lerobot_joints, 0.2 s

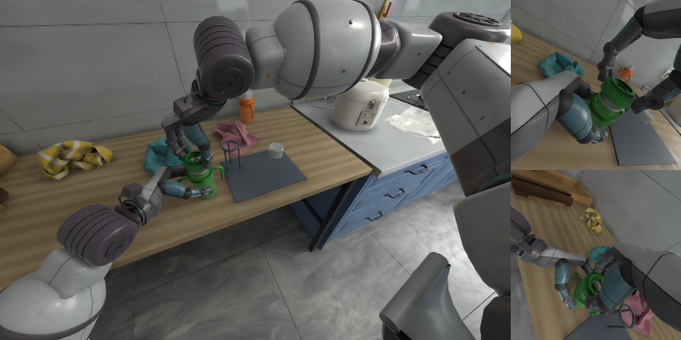R joints 142 55 -95 131 -107 66 -127, 624 -90 146, 0 0 -100, 88 48 0, 57, tips 22 18 153, 30 95 155, 6 95 154. L joints 65 34 -41 131 35 -55 88, 630 -89 50, 0 -88 -48, -100 0 0, 59, tips 22 -14 153, 30 -93 154, 6 -94 154. Torso joints 276. Base. Camera 248 -43 429, 61 -38 -69, -53 -85 0
{"right_j1.pos": 141.6, "right_j2.pos": 55.2, "right_j3.pos": -94.7, "right_j4.pos": 131.4, "right_j5.pos": -106.9, "right_j6.pos": 66.0, "right_j7.pos": -126.7, "right_grip.pos": 48, "right_thumb_x.pos": 21.8, "right_thumb_y.pos": 17.7, "right_thumb_z.pos": 153.3, "right_index_x.pos": 30.4, "right_index_y.pos": 94.9, "right_index_z.pos": 154.8, "right_middle_x.pos": 5.6, "right_middle_y.pos": 95.3, "right_middle_z.pos": 154.4, "left_j1.pos": 64.5, "left_j2.pos": 33.6, "left_j3.pos": -41.2, "left_j4.pos": 130.9, "left_j5.pos": 34.6, "left_j6.pos": -54.8, "left_j7.pos": 87.9, "left_grip.pos": 50, "left_thumb_x.pos": 22.5, "left_thumb_y.pos": -13.9, "left_thumb_z.pos": 153.3, "left_index_x.pos": 30.2, "left_index_y.pos": -93.3, "left_index_z.pos": 154.4, "left_middle_x.pos": 6.3, "left_middle_y.pos": -94.2, "left_middle_z.pos": 154.1, "t1.pos": 276.2, "forward.pos": 0.0, "left.pos": 0.0, "turn_left.pos": 0.0}

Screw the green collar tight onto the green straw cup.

{"right_j1.pos": 141.8, "right_j2.pos": 55.1, "right_j3.pos": -96.5, "right_j4.pos": 131.9, "right_j5.pos": -108.8, "right_j6.pos": 65.1, "right_j7.pos": -125.7, "right_grip.pos": 35, "right_thumb_x.pos": 23.4, "right_thumb_y.pos": 42.3, "right_thumb_z.pos": 149.4, "right_index_x.pos": 29.9, "right_index_y.pos": 78.4, "right_index_z.pos": 152.0, "right_middle_x.pos": 5.9, "right_middle_y.pos": 86.0, "right_middle_z.pos": 152.4, "left_j1.pos": 64.7, "left_j2.pos": 33.6, "left_j3.pos": -41.2, "left_j4.pos": 130.9, "left_j5.pos": 34.7, "left_j6.pos": -55.0, "left_j7.pos": 88.0, "left_grip.pos": 38, "left_thumb_x.pos": 24.6, "left_thumb_y.pos": -56.9, "left_thumb_z.pos": 143.8, "left_index_x.pos": 29.4, "left_index_y.pos": -68.1, "left_index_z.pos": 148.4, "left_middle_x.pos": 6.6, "left_middle_y.pos": -78.8, "left_middle_z.pos": 149.5, "t1.pos": 275.1, "forward.pos": 0.1, "left.pos": 0.1, "turn_left.pos": 0.0}
